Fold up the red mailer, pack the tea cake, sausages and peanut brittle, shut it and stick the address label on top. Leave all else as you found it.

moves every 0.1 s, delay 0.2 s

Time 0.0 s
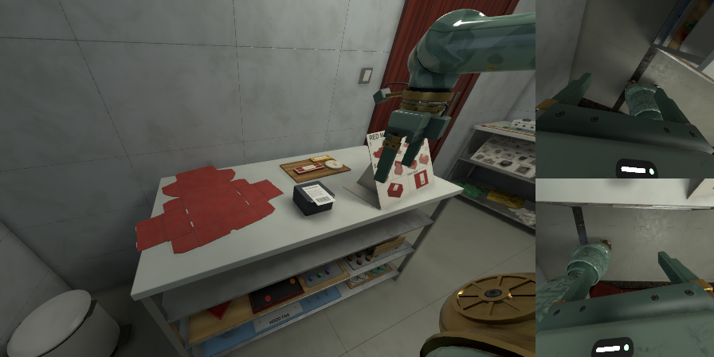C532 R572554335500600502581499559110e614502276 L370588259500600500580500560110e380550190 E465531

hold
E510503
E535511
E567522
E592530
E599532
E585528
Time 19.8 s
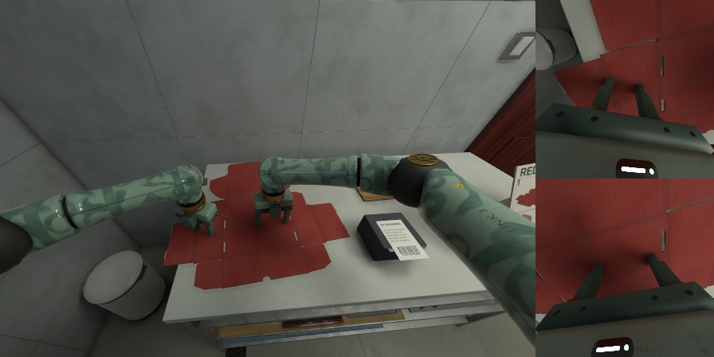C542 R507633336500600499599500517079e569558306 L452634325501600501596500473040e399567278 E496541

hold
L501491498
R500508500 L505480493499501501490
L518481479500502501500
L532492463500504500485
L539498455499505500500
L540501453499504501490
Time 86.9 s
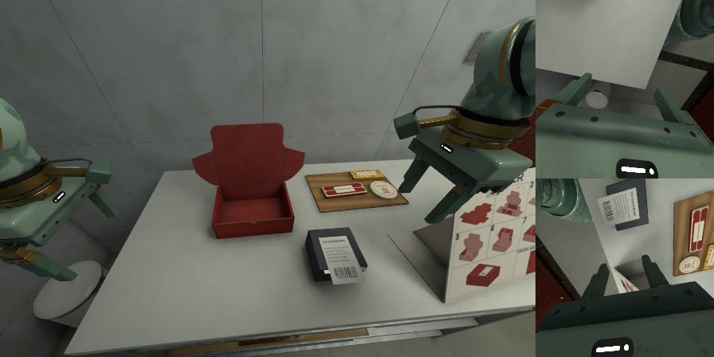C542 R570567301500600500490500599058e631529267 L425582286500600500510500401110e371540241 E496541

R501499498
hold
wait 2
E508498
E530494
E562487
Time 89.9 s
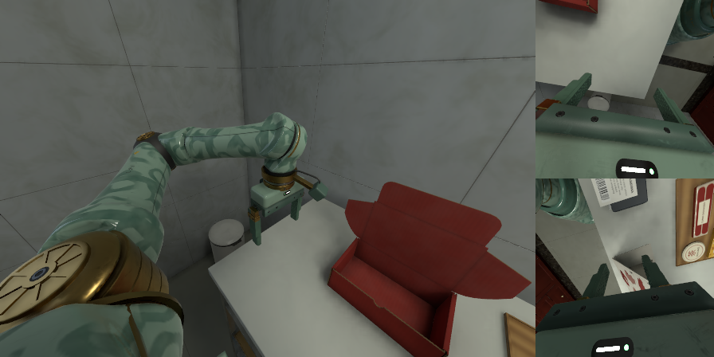C530 R604572216500600500575500566058e613534146 L508587324500600500425500434110e440545342 E550530

B504446486
B504444485
B505440484
R500500499 B505437483
B505436482
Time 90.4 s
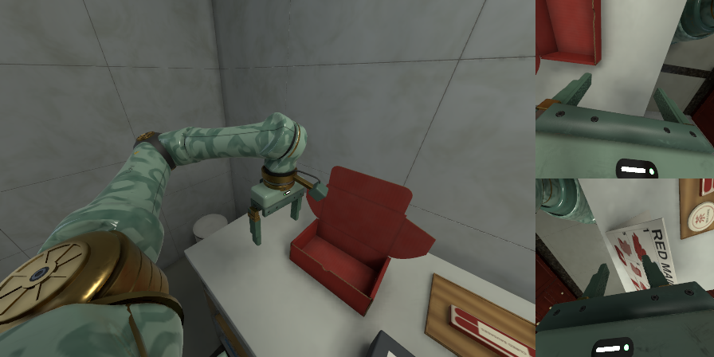C530 R604572216500600500575500566058e612534146 L508587325500600500425500434110e440545343 E550530

B505435482
B505435483
B505435483
B505436483
B505438483
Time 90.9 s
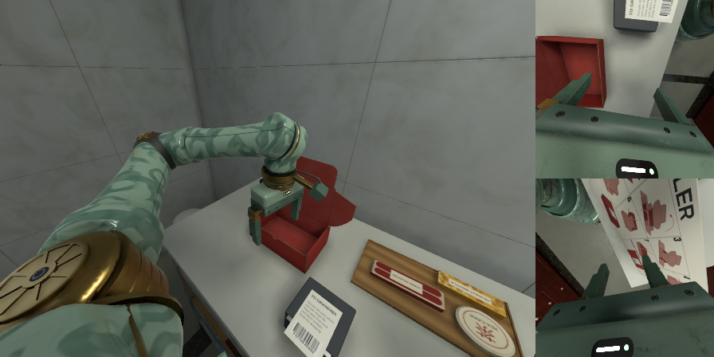C530 R604572216500600500575500566058e612534146 L508587325500600500425500434110e439545343 E550530

B505440483
B505442484
B505445486
B504450487
B504455488
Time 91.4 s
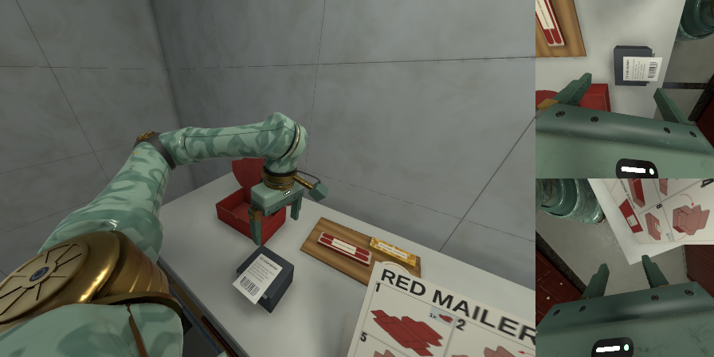C530 R604572216500600500575500566058e612534146 L508587325500600500425500434110e439545343 E550530

B503459489
B503464490
B503470491
B502476493
B501482496
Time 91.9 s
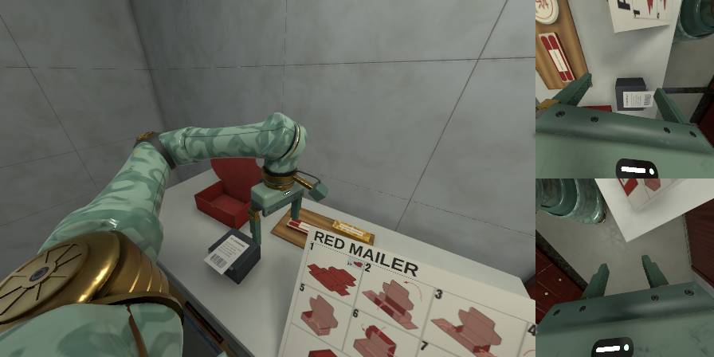C530 R604572216500600500575500566058e612534146 L508587325500600500425500434110e439545343 E550530

B501488497
hold
hold
hold
hold
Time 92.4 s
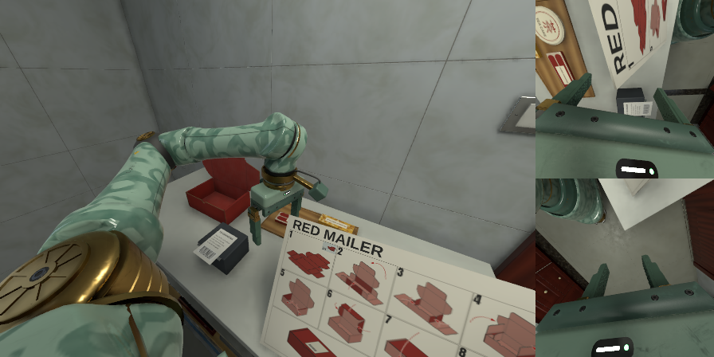C530 R604572216500600500575500566058e612534146 L508587325499600500425500434110e439545343 E550530

hold
hold
hold
L505500512500501500500
L512499526500502500500
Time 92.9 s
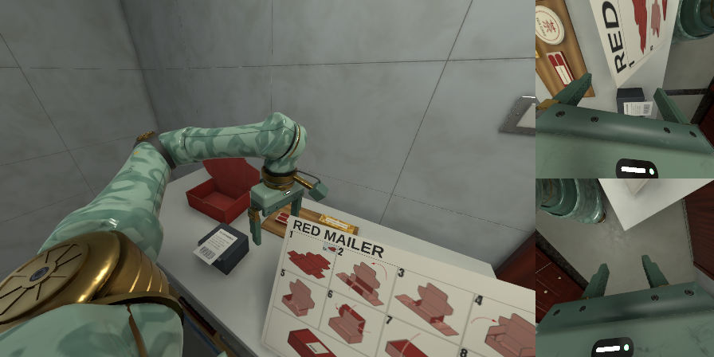C530 R604572216500600500575500566058e612534146 L508587325500600500425500434110e439545343 E550530

L519500541500503500500
L525501551500504500500
L532504553500505500500
L539509548501505499500
L547518533501505499500
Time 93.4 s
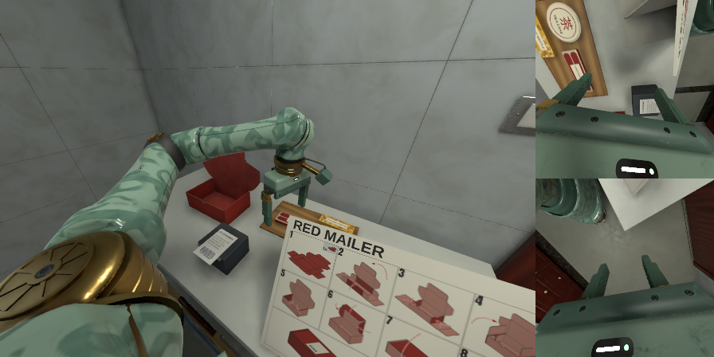C530 R604572216500600500575500566058e612534146 L515587341499600499423499437110e445546344 E550530

L553526517501505500500
L555532503501504500500
L555534494501504499500
L554536491501504499500
L549539492501503499500
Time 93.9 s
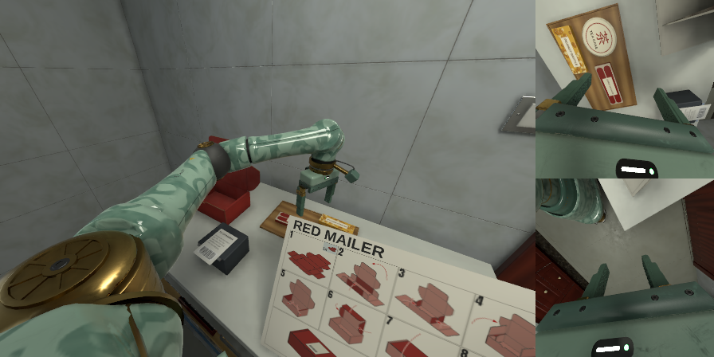C530 R604572216500600500575500566058e612534146 L541598357499600499417498444110e471553346 E550530

L531548494501502499500
L511553497
L501545499
L499531499
L500516499
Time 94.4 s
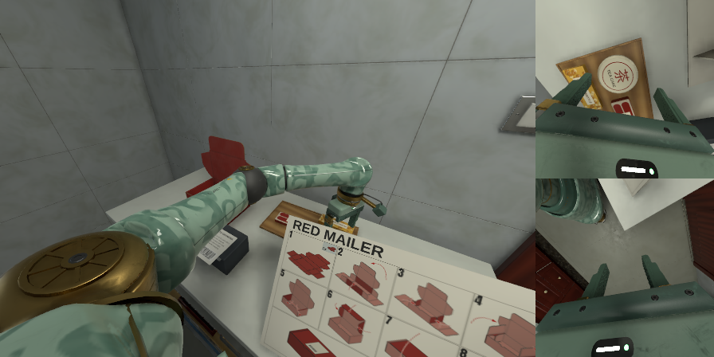C530 R604572216500600500575500566058e612534146 L560622354499600499415499448110e490566340 E550530

hold
hold
hold
hold
L500501503500507500500
L501502506500514500500
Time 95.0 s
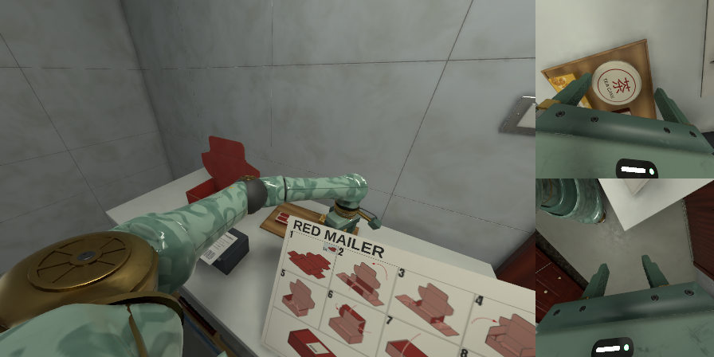C530 R604572216500600500575500566058e612534146 L561630354500600500415500448110e490571339 E550530

L501504508500520500500
L502506509500523500500
L502510506500517500500
L500514503501508500500
L499512501
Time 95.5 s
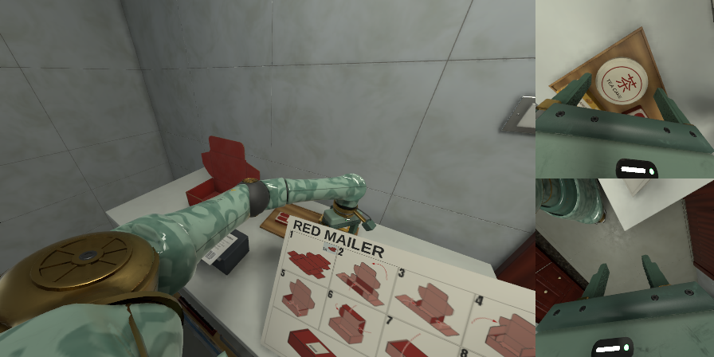C530 R604572216500600500575500566058e612534146 L561632358500600500403500474110e492572338 E550530

L500505500500500499482
L500501499
L500500499500500500500
hold
hold
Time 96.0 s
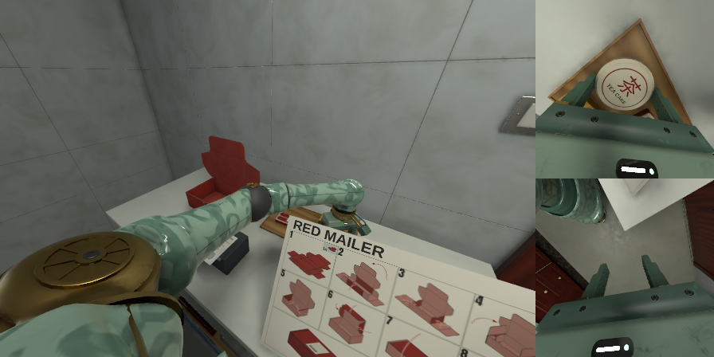C530 R604572216500600500575500566058e612534146 L561637358500600500402500481095e493575337 E550530

hold
L499487500500499500500
L499471500500497500500
L495452501500494500500
L487442501500490500500e485467514
L472444503500485500500
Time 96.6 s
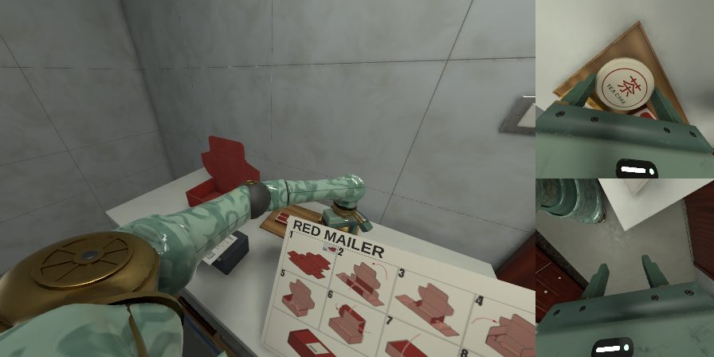C530 R604572216500600500575500566058e612534146 L561631358500600500402500479095e492572338 E550530

L456455504500480500500
L444467506499476500500
L438477506499474501500
L435482506499473501500
L434484506499473501500
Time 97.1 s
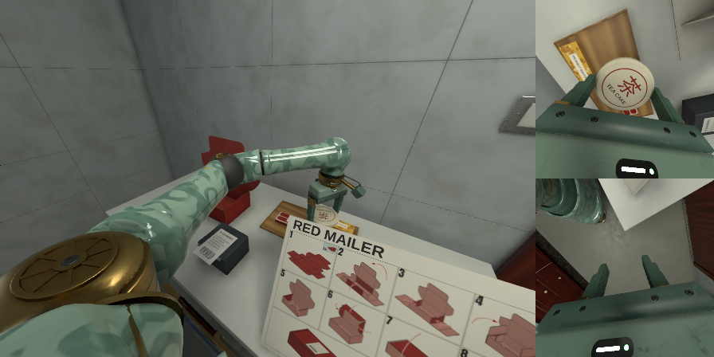C530 R604572216500600500575500566058e612534146 L544606360501600501413501450095e473557346 E550530

L434484507499473500500
L435483508499474500500
L435483513499473501500
L438483519500473501500
L442483527500472501500
